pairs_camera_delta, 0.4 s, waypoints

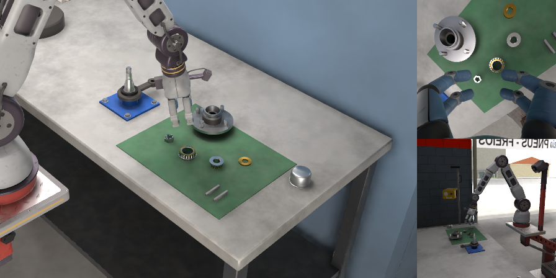R -67 -61 1619, 12 72 69, 9 68 -73, 46, tips 19 -31 131, 18 31 130, -18 31 130, -18 -30 130. Base. Camera 1049, 5 -79 -61

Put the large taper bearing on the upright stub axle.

position x=+14 y=+70 z=+24 rotation rx=-6.4 ry=-1.8 rz=+11.9 grip=+1 thumb thumb_x=+0 thumb_y=+0 thumb_z=+0 index index_x=+0 index_y=+0 index_z=+0 middle middle_x=+0 middle_y=+0 middle_z=+0 ring ring_x=+0 ring_y=+0 ring_z=+0
